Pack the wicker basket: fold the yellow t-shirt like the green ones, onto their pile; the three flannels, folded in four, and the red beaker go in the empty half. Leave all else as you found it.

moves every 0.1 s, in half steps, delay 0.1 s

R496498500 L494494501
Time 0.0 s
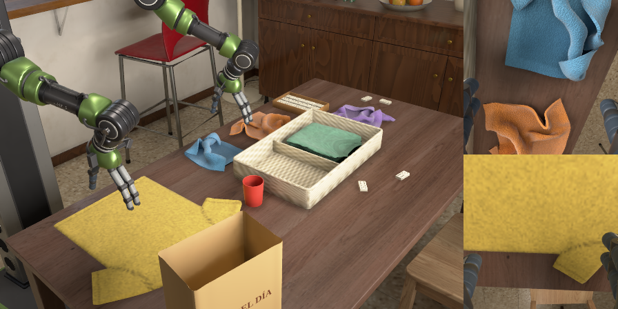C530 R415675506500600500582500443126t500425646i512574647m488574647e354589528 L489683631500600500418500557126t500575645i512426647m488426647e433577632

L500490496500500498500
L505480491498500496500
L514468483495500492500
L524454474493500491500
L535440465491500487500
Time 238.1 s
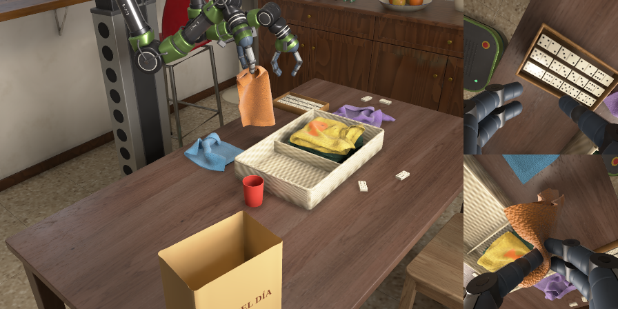C530 R508645637521598497468509594001t500495644i512512646m488515646e421642668 L545678710500600500596500471039t500528646i512472646m488473647e460646762

R514460432487464507500
R516472430487464507500
R516480430489466507500
R517490426491472507500t500527482
R517494420493478507500
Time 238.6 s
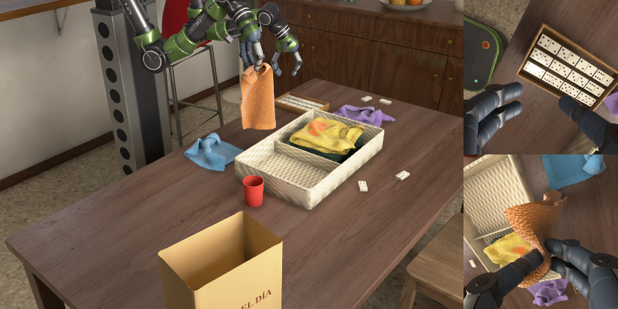C530 R512639623516598494445514582001t500495644i512512646m488514646e427639663 L545678710500600500596500471039t500528646i512472646m488473647e459646762

R518498412494482505500
R519498408494484505500
R523498405494484505500
R527498405494484505500
R532498411496484504500
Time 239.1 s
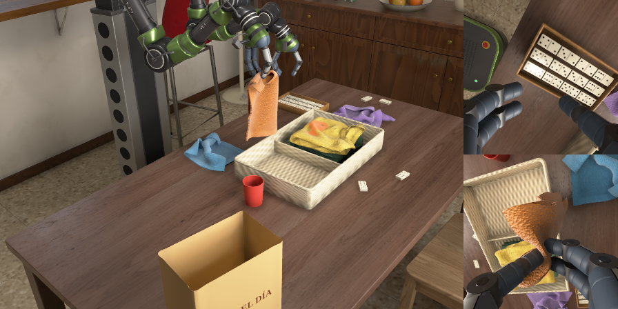C530 R516638604513599492434515574001t500495644i512512646m488514646e433636654 L545678710500600500596500471039t500528646i512472646m488473647e459646762

R538498416496484504500
R543502426496486502500
R548508433
R550518437498494500500
R553528441
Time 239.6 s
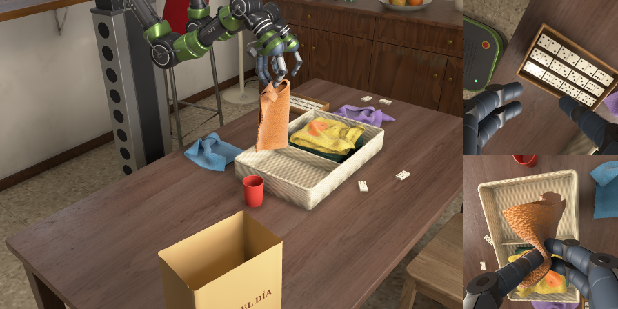C530 R524639588511599491427514567000t500495644i512512646m488514646e441629645 L545678710500600500596500471039t500528646i512472646m488473647e459646762

R553536447
R548538455
R539532466498498498500
R530524477
R517512486
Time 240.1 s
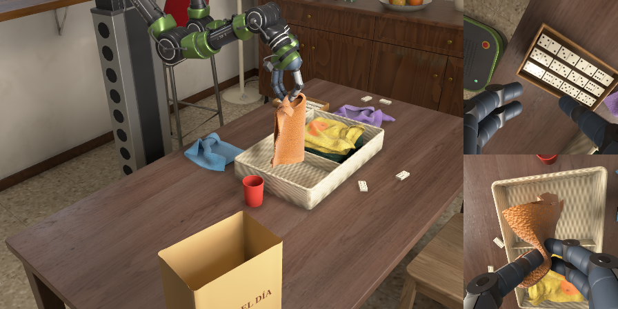C530 R534646578510599491426514566000t500495644i512512646m488514646e447623639 L545678710500600500596500471039t500528646i512472646m488473647e459646762

R508504495
hold
hold
hold
hold
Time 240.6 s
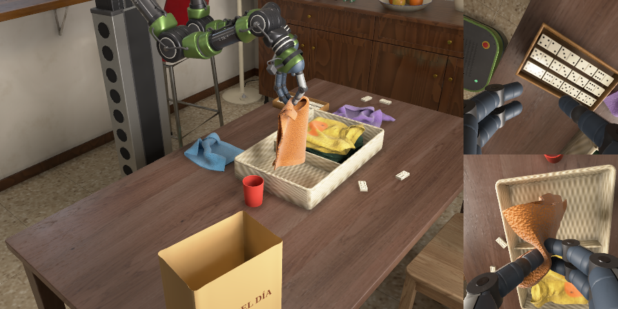C530 R536648576511599490426515566000t500495644i512512646m488514646e448622638 L545678710500600500596500471039t500528646i512472646m488473647e459646762

hold
hold
hold
hold
hold
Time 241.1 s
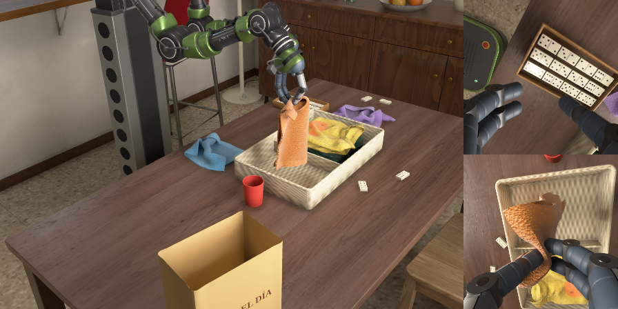C530 R536648576511599490426515566000t500495644i512512646m488514646e448622638 L545678710500600500596500471039t500528646i512472646m488473647e459646762

hold
hold
R506504495
R513508489
R522516480498500496500
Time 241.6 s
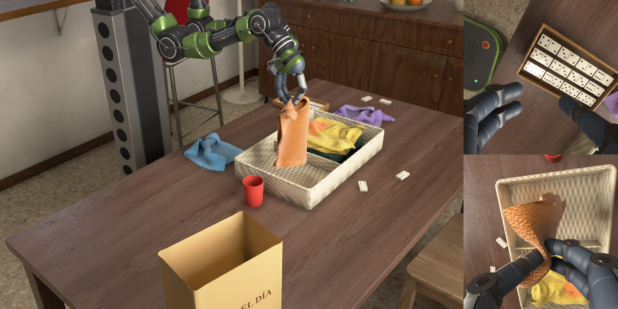C530 R537648576511599490426515566000t500495644i512512646m488514646e448622638 L545678710500600500596500471039t500528646i512472646m488473647e459646762

R528520473
R529526471495500492500
R528530473493498493500
R522530478493498491500
R515530485493498493500
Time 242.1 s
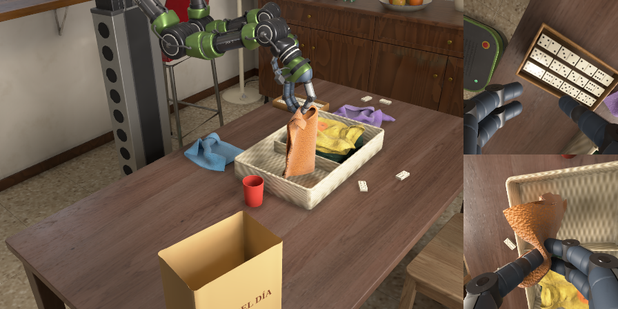C530 R543653571514598488427518565000t500495644i512512646m488514646e451618636 L545678710500600500596500471039t500528646i512472646m488473647e459646762

R505528493493500493500
R498528500
R487526511
R476522520500500500500
R467522529502500504500
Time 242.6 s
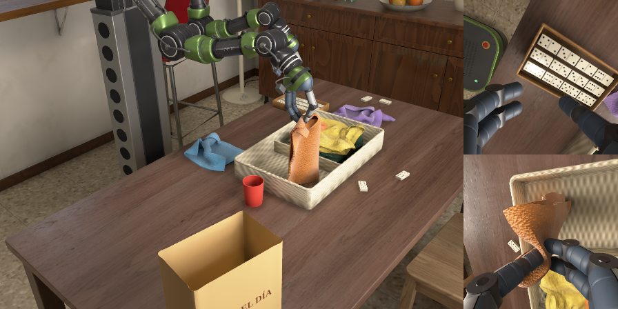C530 R543659570518597485427523565000t500495644i512512646m488514646e449620637 L545678710500600500596500471039t500528646i512472646m488473647e459646762

R461520532505500506500
R461522532505500506500
R463522530505500506500
R465524529505500506500
R467524529507500507500
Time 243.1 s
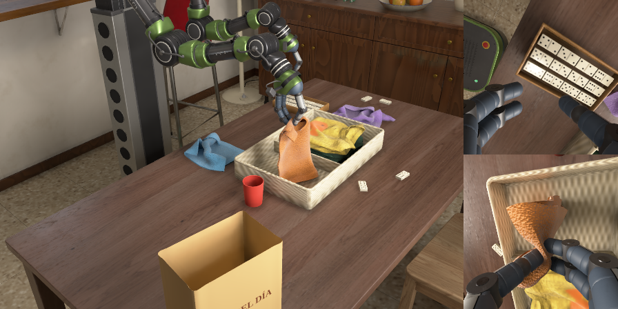C530 R536664576514598487427519566000t500495644i512512646m488514646e444626641 L545678710500600500596500471039t500528646i512472646m488473647e459646762

R467524529507498507500
R468526527507498507500
R468528527505500508500
R468528525505500506500
R468530525505500506500
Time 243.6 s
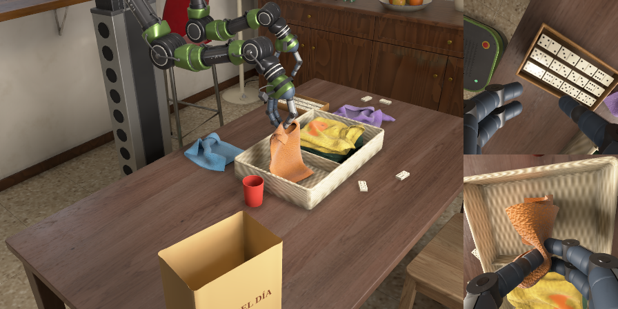C530 R530670581509599492426513566000t500495644i512512646m488514646e440629644 L545678710500600500596500471039t500528646i512472646m488473647e459646762

R468530525505500506500
R470530525505500506500
R470532525505500506500
R472532525505500506500
R472532523505498506500
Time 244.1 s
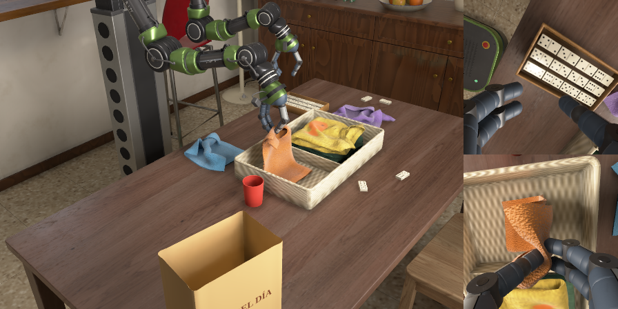C530 R524676587506600495426508567000t500496644i512512646m488514646e435633647 L545678710500600500596500471039t500528646i512472646m488473647e459646762

R474530521
R476528518502500504500
R481524516502500502500
R487516511502500502500
R491510507
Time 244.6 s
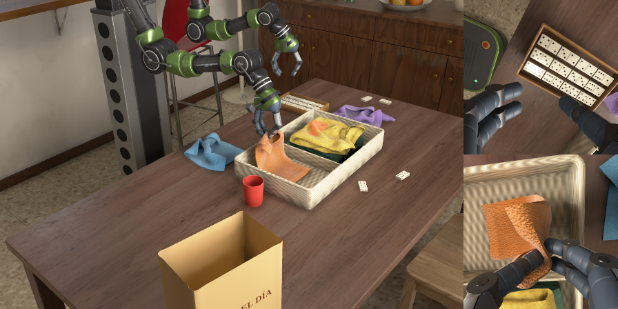C530 R519682590503600497426504567000t500496644i512512646m488514646e432635650 L545678710500600500596500471039t500528646i512472646m488473647e459646762

hold
hold
R498498502
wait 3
R500502500
R500508502498500498500
R500516502495500494500
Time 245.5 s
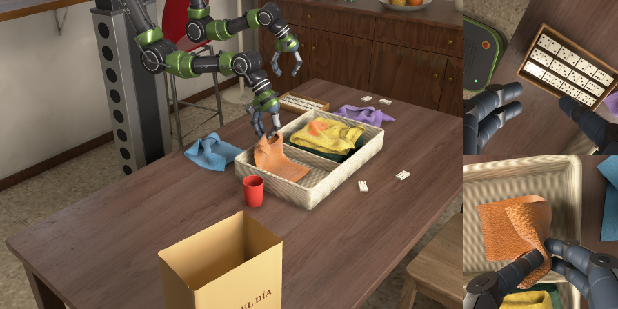C530 R519684591503600498425504567000t500496644i512512646m488514646e431636650 L545678710500600500596500471039t500528646i512472646m488473647e459646762

R500524502495500492500
R500528502493500491500
R502532500493500491500
R504532498491498491500
R508532495491498489500
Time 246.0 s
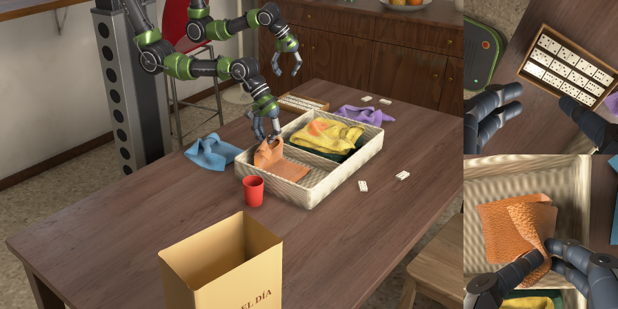C530 R519688591507600494426509567000t500496644i512512646m488514646e429637652 L545678710500600500596500471039t500528646i512472646m488473647e459646762

R511530493491500489500
R515530489491500489500
R519528486491500489500
R521526484489500489500
R521524484489500489500
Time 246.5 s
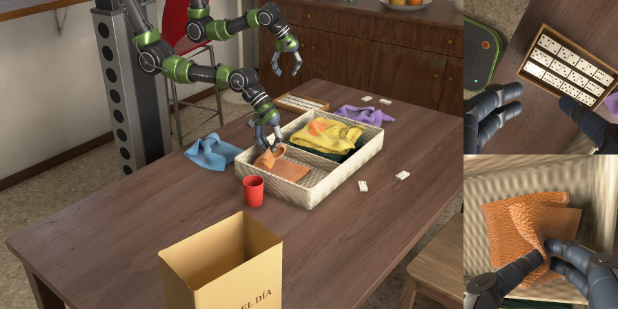C530 R522695589514598488427518565000t500495644i512512646m488514646e428638652 L545678710500600500596500471039t500528646i512472646m488473647e459646762

R521522484491500489500
R520520482491500489500
R522518482491500489500
R524518480491498491500
R524516482491498491500
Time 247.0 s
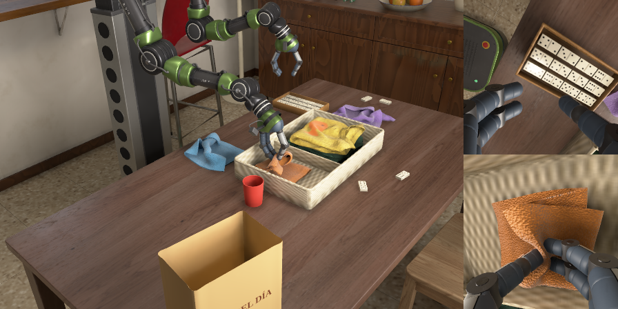C530 R527700585521596482429528564000t500495644i512511646m488514646e430637651 L545678710500600500596500471039t500528646i512472646m488473647e459646762

R524514480491500491500
R524512480491500489500
R522510480493500489500
R520508482493500491500
R517504486493500493500
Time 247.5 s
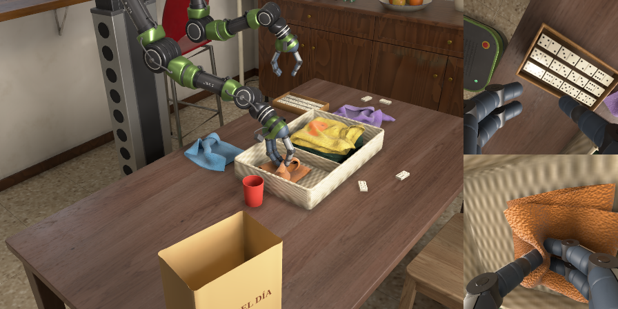C530 R532703580528593476431536562000t500495644i512511646m488514646e434634649 L545678710500600500596500471039t500528646i512472646m488473647e459646762

R511502491
hold
R502498498
hold
hold
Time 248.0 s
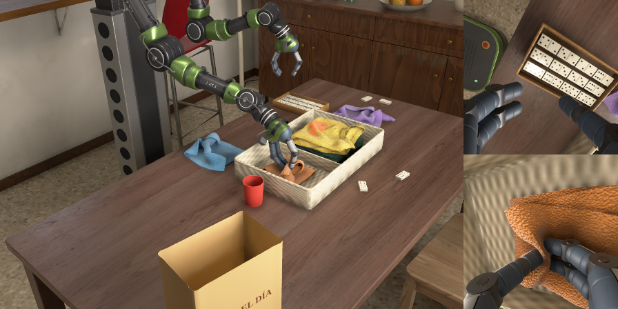C530 R535704578530592474432540561000t500495644i512511646m488513646e436632647 L545678710500600500596500471039t500528646i512472646m488473647e459646762

hold
R498500500
R498504500
R498510500
R498514500
R496516502
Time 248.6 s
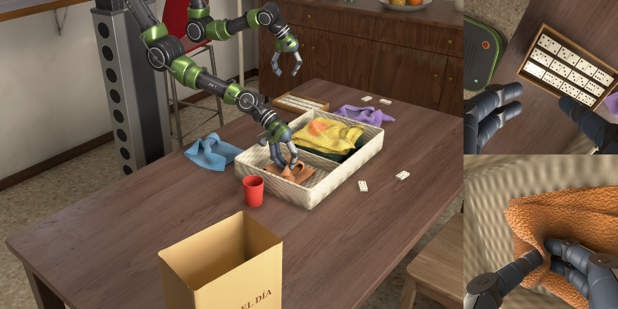C530 R535705578530592473432540561000t500495644i512511646m488513646e437632647 L545678710500600500596500471039t500528646i512472646m488473647e459646762

R492516505
R487512509
R481508516
R478506518
R476506520500500500500
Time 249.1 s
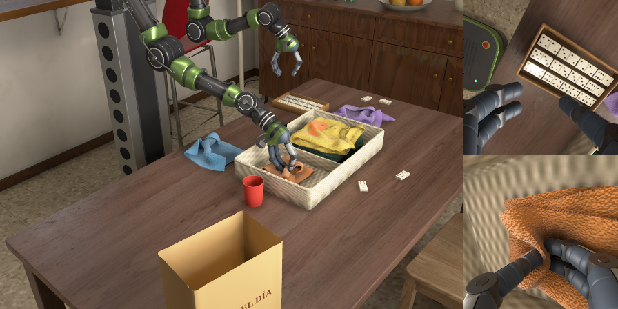C530 R534707579531591473432541561000t500495644i512511646m488513646e436632647 L545678710500600500596500471039t500528646i512472646m488473647e459646762

R476506518
R477506516
R481506514
R485506509
R489506507
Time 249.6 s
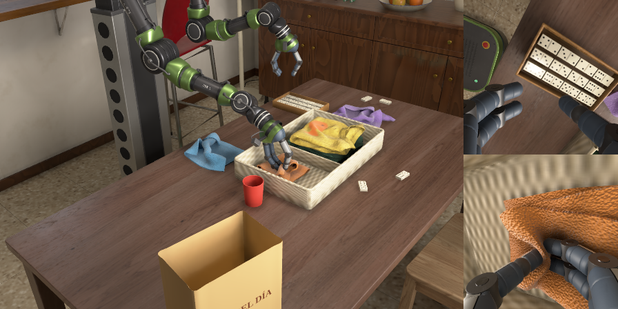C530 R530707582531591473432541561000t500495644i512511646m488513646e431636650 L545678710500600500596500471039t500528646i512472646m488473647e459646762

hold
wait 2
R496502500i500479489
R498498498t500516490i500487494m500486494
R500494498t500495499i500503499m500501499
R502490496t500479501i500515501m500513501
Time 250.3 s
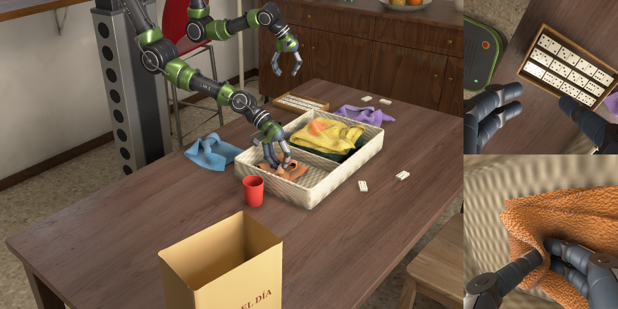C530 R530707583531591473432541561001t500494644i512511646m488513646e430636651 L545678710500600500596500471039t500528646i512472646m488473647e459646762

R504488496t500477501i500517501m500515501
R503488494t500479501i500518501m500516501
R504490496t500492501i500514501m500512501
R504492496t500499501i500511501m500509501
R504494496t500502500
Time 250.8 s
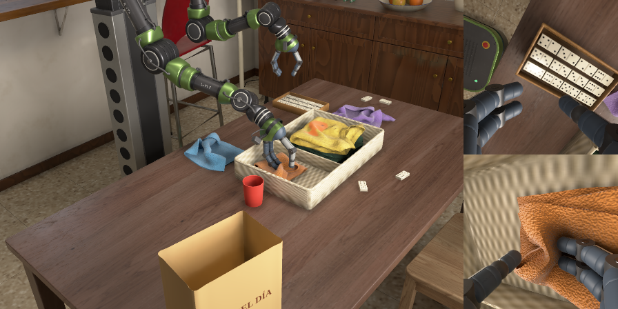C530 R531705582531591473432541561041t500470645i512527646m488527646e431636650 L545678710500600500596500471039t500528646i512472646m488473647e459646762

R504496496t500502500
R504496496i500503501
R504496496i500501501m500501500
R505496493i500499501m500499500
R507496493i500498501m500498500
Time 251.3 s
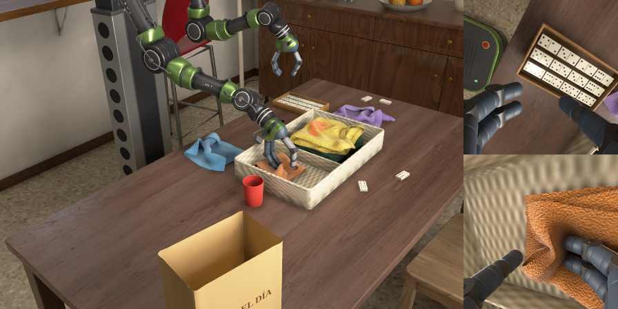C530 R532704581530591473432540561044t500472646i512533647m488532647e432635650 L545678710500600500596500471039t500528646i512472646m488473647e459646762

R509494491i500497500m500497500
R509490491i500497500m500496500
R509484491i500497500m500496500
R509478491i500497500
R507468493
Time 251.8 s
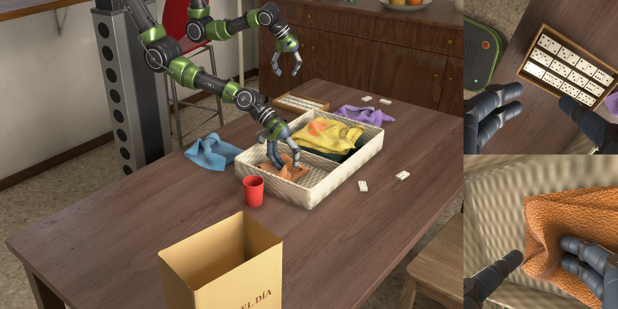C530 R534703579530591473432540561040t500472646i512529647m488529647e434634648 L545678710500600500596500471039t500528646i512472646m488473647e459646762

R507458493
R504450496
R502450498
R498464500
R498480502
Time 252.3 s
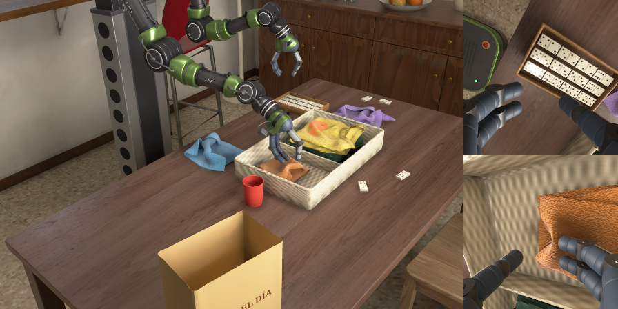C530 R536695577531591473432541561038t500472646i512527647m488527647e434634648 L545678710500600500596500471039t500528646i512472646m488473647e459646762

hold
hold
hold
R494488501502500502500
R488478501504502504500
R478462504509504507500
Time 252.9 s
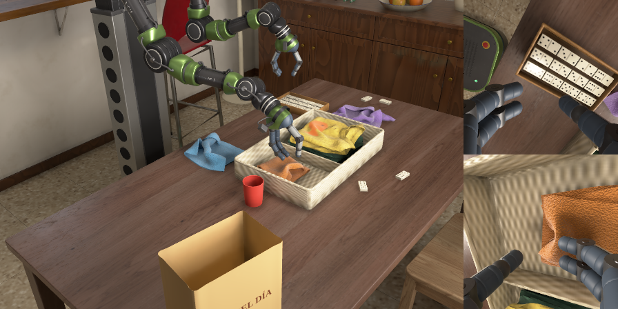C530 R535692578530592474432540561038t500472646i512527647m488527647e434634648 L545678710500600500596500471039t500528646i512472646m488473647e459646762

R471454507513506511500
R459450508515506515500
R451456511518508518500
R441468514520508520500
R435478516520508522500
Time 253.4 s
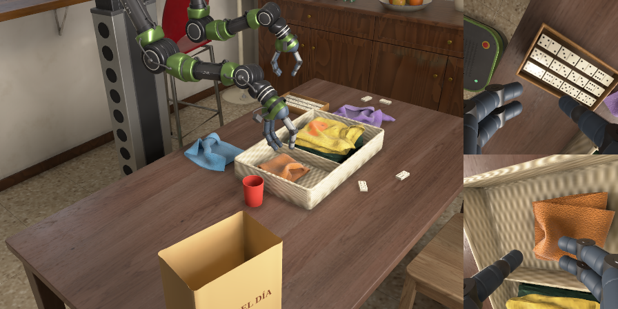C530 R529684579523595481432530567038t500472646i512527647m488527647e432635649 L545678710500600500596500471039t500528646i512472646m488473647e459646762

R427488519520508522500
R423492519518508522500
R423494519518506520500
R427494519516506517500
R439498516513504515500
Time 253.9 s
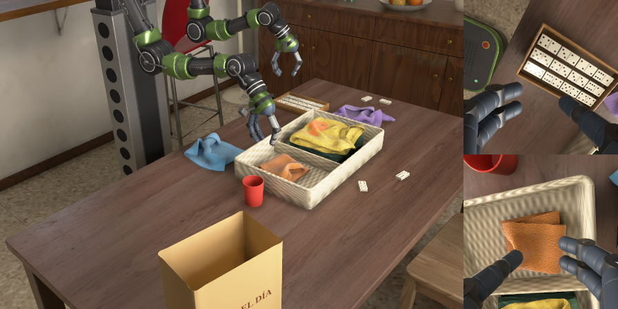C530 R515682583507599493433510573038t500472646i512527647m488527647e428637649 L545678710500600500596500471039t500528646i512472646m488473647e459646762

R453498512509504511500
R471498509
hold
hold
R498498500502500500500
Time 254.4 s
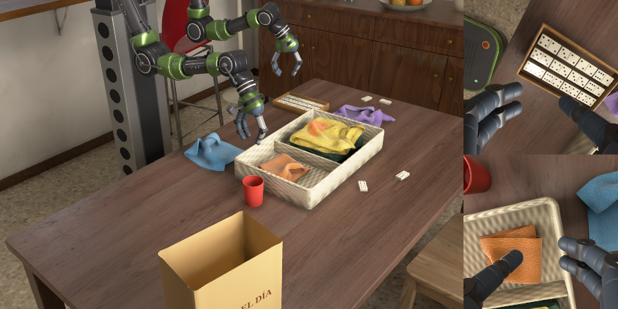C530 R506681585500600499434501575038t500472646i512527647m488527647e425638650 L545678710500600500596500471039t500528646i512472646m488473647e459646762

hold
hold
hold
hold
R500498504 B500499500
R501498506 B500498500
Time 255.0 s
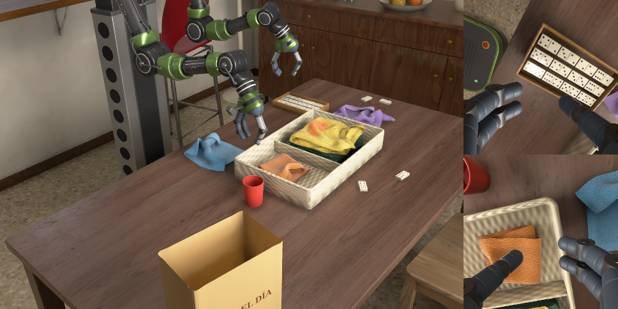C530 R506681585500600500434500575038t500472646i512527647m488527647e425638650 L545678710500600500596500471039t500528646i512472646m488473647e459646762

R503498510 B501496500
R501500510 B501495500
R503500512 B501494500
R503500516 B501493500
R506498520 B502492500
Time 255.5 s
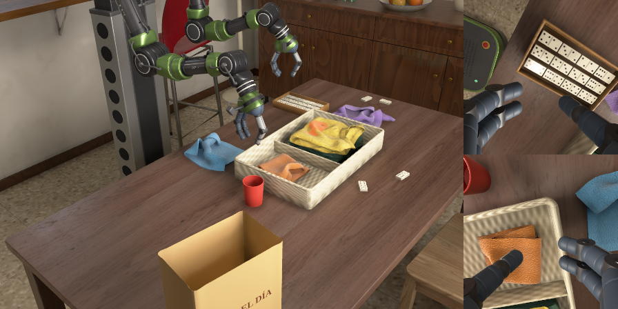C530 R506682585500600500434500575038t500472646i512527647m488527647e424638649 L544678709500600500596500471039t500528646i512472646m488473647e459646761

R506498522 B502491500
R508498523 B502490500
R508498525 B502489500
R509498527 B503488500
R511498529 B503487500
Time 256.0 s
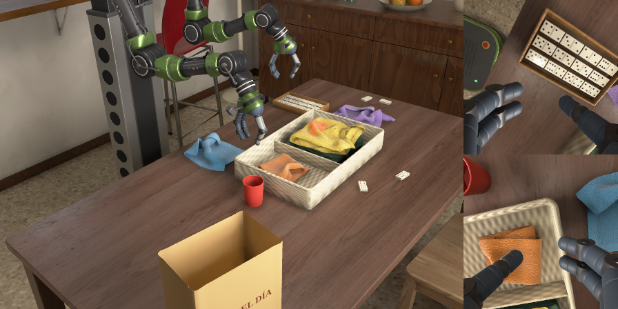C530 R505681585500600500434500575038t500472646i512527647m488527647e423638646 L542678704500600500596500471039t500528646i512472646m488473647e457646756

R513500533 B503486500
R513500535 B503486500
R511498535 B503485499
R514498537 B503484499
R514498539 B503484500
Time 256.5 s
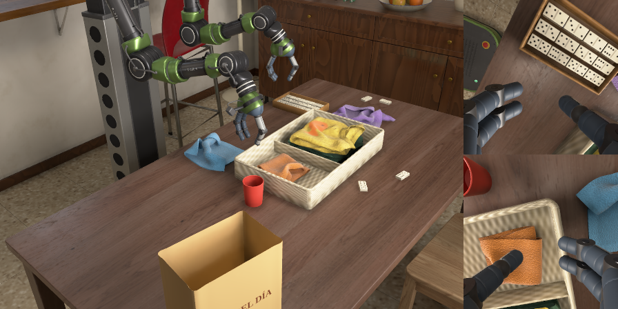C530 R505681585500600500434500575038t500472646i512527647m488527647e420639641 L539678697500600500596500471039t500528646i512472646m488473647e454646749

R514500539 B503484500
R514500541 B503483500
R516500541 B504482500
R516498543 B504482500
R516498541 B504482500
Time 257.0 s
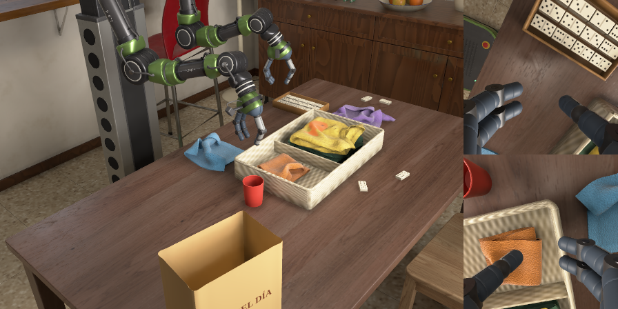C530 R505681584500600500434500575038t500472646i512527647m488527647e417639636 L536678689500600500596500471039t500528646i512472646m488473647e450646741

R516498543 B503483500
R514498543 B504483500
R516498543 B504483500
R516498541 B504482500
R516500541 B503482500
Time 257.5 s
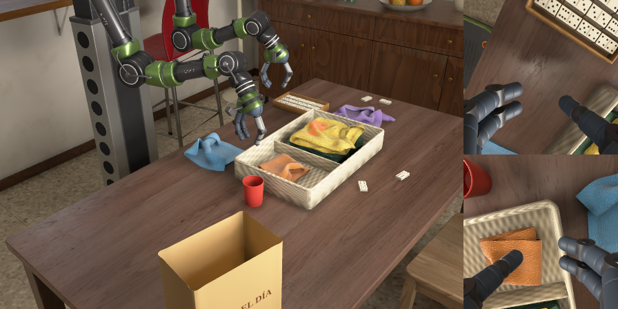C530 R505681584500600500434500575038t500472646i512527647m488527647e414639630 L532678681500600500596500471039t500528646i512472646m488473647e447646733

R514500539 B503483499
R514498539 B503484500
R514498539 B503484500
R516498539 B503484500
R514500537 B503485500
